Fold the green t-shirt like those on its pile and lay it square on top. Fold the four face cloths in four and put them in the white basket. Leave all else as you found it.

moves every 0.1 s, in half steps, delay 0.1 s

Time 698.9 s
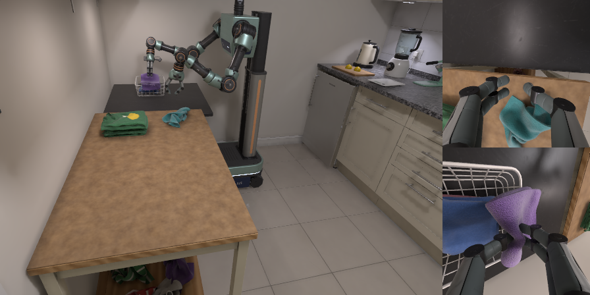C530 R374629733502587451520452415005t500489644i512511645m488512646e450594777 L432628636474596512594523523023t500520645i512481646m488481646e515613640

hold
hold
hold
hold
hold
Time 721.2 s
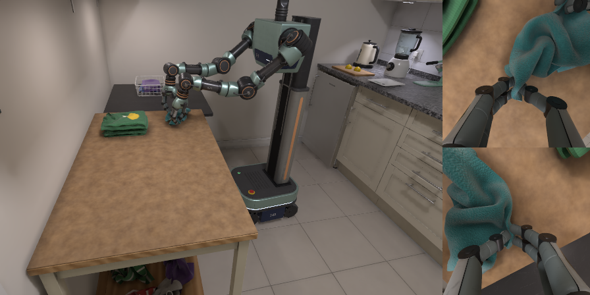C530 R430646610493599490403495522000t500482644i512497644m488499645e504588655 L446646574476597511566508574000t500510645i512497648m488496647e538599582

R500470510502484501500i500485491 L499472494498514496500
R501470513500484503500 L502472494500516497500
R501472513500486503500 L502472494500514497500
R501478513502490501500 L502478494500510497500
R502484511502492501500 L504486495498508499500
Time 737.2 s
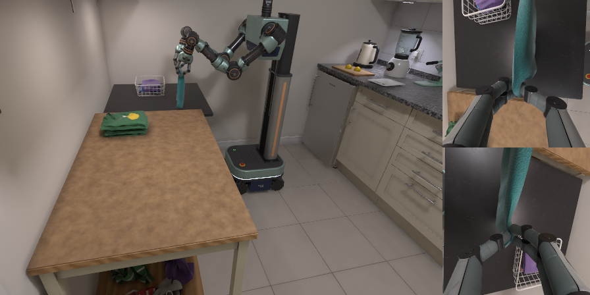C530 R430608717476593472415466461000t500483644i512498644m488498645e508599749 L442607665466591522593531518000t500510645i512497648m488496646e526598667

R533514512487494498500t500523489 L535512506511504505500
R527510510488494496500 L528510506509504504500
R521506505492496497500 L520508503506502502500
R512504504496498499500 L512504501503502502500
hold
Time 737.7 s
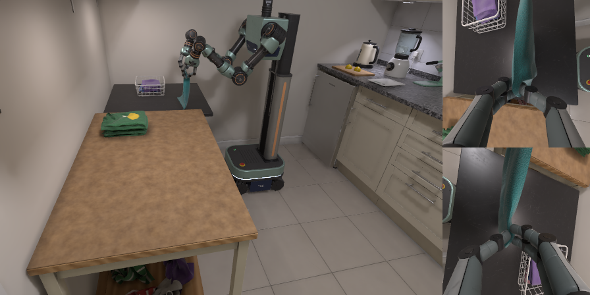C530 R438611719478589460416462461000t500483644i512498644m488498645e513606755 L449610667462588530592534518000t500510645i512497648m488496646e534606666

hold
hold
hold
hold
hold
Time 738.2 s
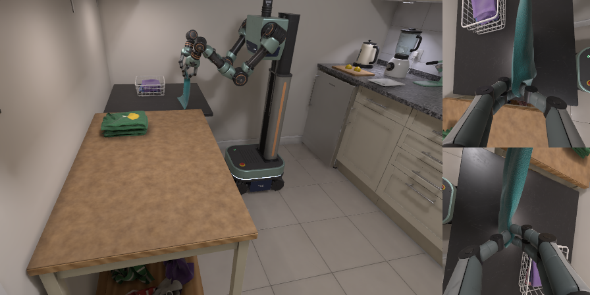C530 R438611719478589459416462461000t500483644i512498644m488498645e514606756 L450610667462587531592535517000t500510645i512497648m488496646e535606665

hold
hold
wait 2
R506504502500500497500 L507502500501500498500
R515510503498500496500 L514510501502500497500
R524518505498500496500 L520518503504500495500
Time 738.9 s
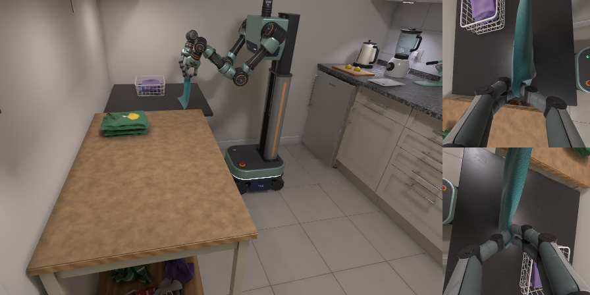C530 R439612719480589459416463461000t500483644i512498644m488498645e514607756 L451611667462587531592534517000t500510645i512497648m488496646e535607665

R528524506496502495500 L528524503505500494500
R528528506495502494500 L528526503505500494500
R528530506496500492500 L528528503506500492500
R527532507498500489500 L526530504506502492500
R525532506499502487500 L526532504504502491500
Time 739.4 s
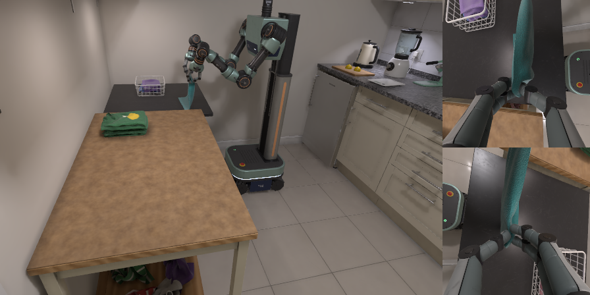C530 R446620720484588456413466464000t500483644i512498644m488498645e520611759 L458619669468588535594527519000t500510645i512497648m488496646e541610665

R524532505501504488500 L524532505503500492500
R524532505501504488500 L524532505503500492500
R524532505501502486500 L524534505504500491500
R522532507501502486500 L522532504506500492500
R521534505501504486500 L522534504505500494500
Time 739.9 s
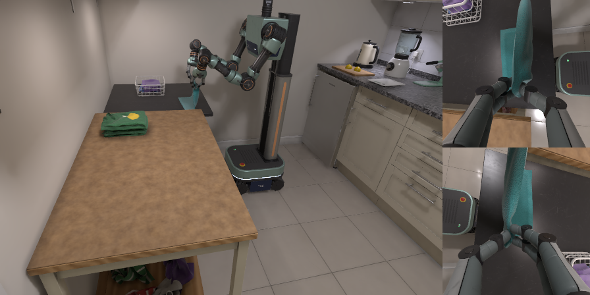C530 R453629722494590457409477466000t500483644i512498644m488498645e525614761 L464628670475589538596519519000t500510645i512498648m488496646e547614665

R520532507501504486500 L521534505503500492500
R515524506500502490500 L516526505502502494500
R512518504500500493500 L510520503504502495500t500479489i500519489m500517491
R506510502 L507508500
Lt500477487i500522488m500519490
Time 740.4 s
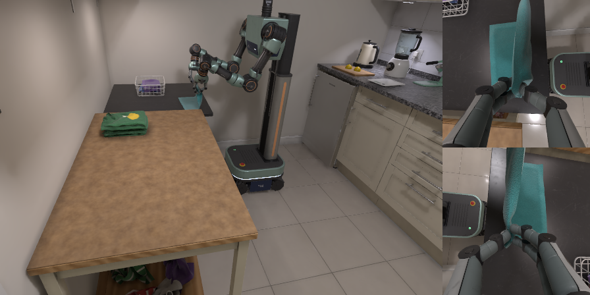C530 R457636723502590457406487468000t500483644i512497644m488498645e527615763 L468636671480589541597513519000t500510645i512497648m488496646e551616665

L503498500t500482491i500517491m500515493
Lt500488495i500513494m500510496
hold
Lt500485493i500515492m500512494
Lt500482491i500517491m500515493
R500498500 L500502500498498499500t500480489i500519489m500517491
R497500498503500500500 L500508500498498496500t500481490i500517490m500515492
R491502496504498498500 L501516498499498492500t500487494i500513493m500510495
R486504495506496499500 L501522498498496489500t500488495i500512494
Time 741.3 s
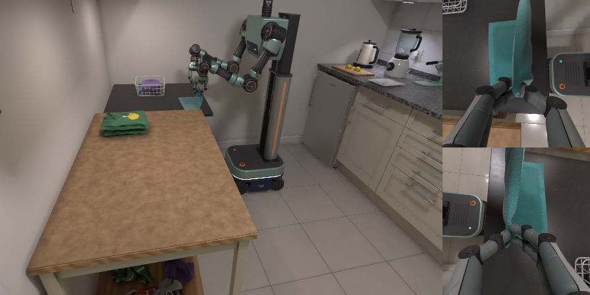C530 R456637723502591458406487468000t500483644i512497644m488498645e527615763 L469637671481589540597512520000t500510645i512498648m488496647e551616665

R482508494507496498500 L501524498497496488500
R482510494510498497500 L500522500497496488500
R485508494512498497500 L497518500495496486500
R485508494516498495500 L496514499495496486500
R485510494518500493500 L492510497495496486500
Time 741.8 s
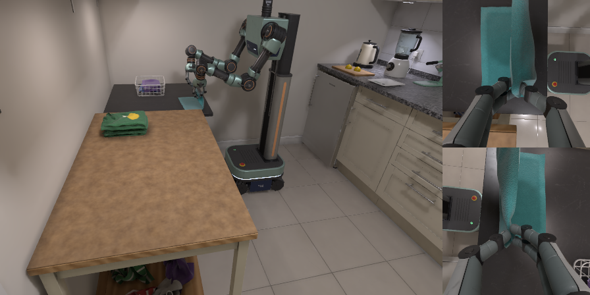C530 R452640721506594465407493464000t500483644i512497644m488498645e521612758 L468644671490592537597501523000t500510645i512497648m488495647e548614666

R486512495518500493500 L490510497494498488500
R486512495518498493500 L490510497494498488500
R486512495518498493500 L490508497494496488500
R485512494515500493500 L488508496494496488500
R484514495512500497500 L488512496494498491500
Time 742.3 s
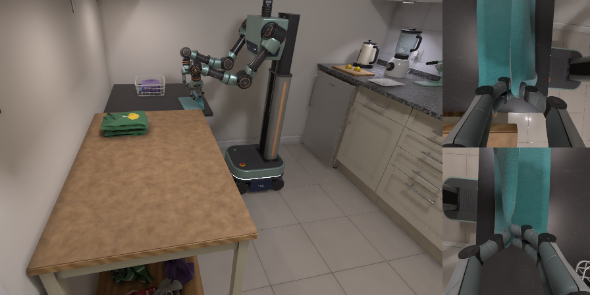C530 R447643720513597482407506463000t500483644i512497644m488498645e514605752 L465647670501595532596490526000t500510645i512497648m488495647e541610666

R484516495510500500500 L487514498495498494500
R484518495508500503500 L487512498492496497500
R484518495505500506500 L488514496494496498500
R482520494505498506500 L488514496494496498500
R485516497504498505500 L490512497494496498500
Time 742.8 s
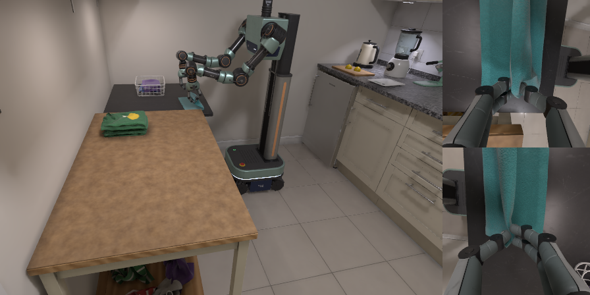C530 R442649718513599491407509464000t500483644i512497644m488499645e510601749 L461651669506596527594486530000t500510645i512497648m488495647e536607666

R490512497502500504500 L491508499
R496506499 L494504498497498500500
R500500500
R502498501
hold
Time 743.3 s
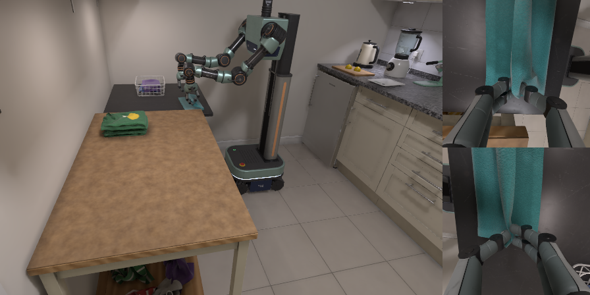C530 R439652717511599493407507463000t500483644i512497644m488499645e508599749 L459654668507597523594486532000t500510645i512497648m488495647e534605666

hold
hold
R502498501502500501500
L503498500
hold
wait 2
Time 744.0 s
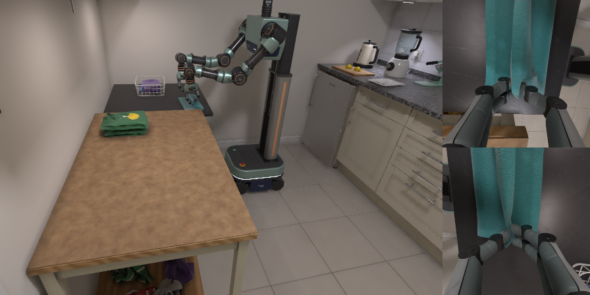C530 R439652717510599493407507463000t500483644i512497644m488499645e508599749 L459654668506597523594486532000t500510645i512497648m488495647e534605666

R500502500 L501502498
R496506499 L500504500498500499500
R491510499503500500500 L497508500497502498500
R488516499504500498500 L497510500495502496500
R490518497504498498500 L496512499496502495500
R490516497 L496510499496502495500
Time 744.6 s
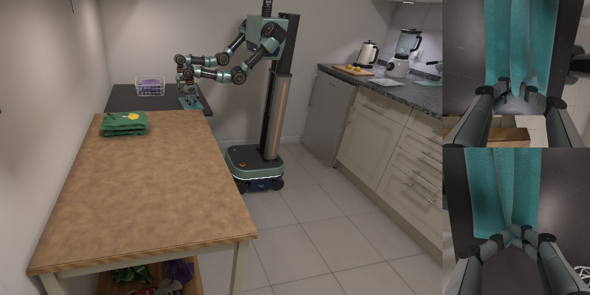C530 R437655717511599495407508463000t500483644i512497644m488499645e505597748 L458656668509597521594485532000t500510645i512497648m488495647e532604666

R491512499503500500500 L498508499t500486494i500514493m500512495
R496508499 L498504499498500499500t500487494i500513493m500511495
L500502500i500513494
R502498501500500500500
hold
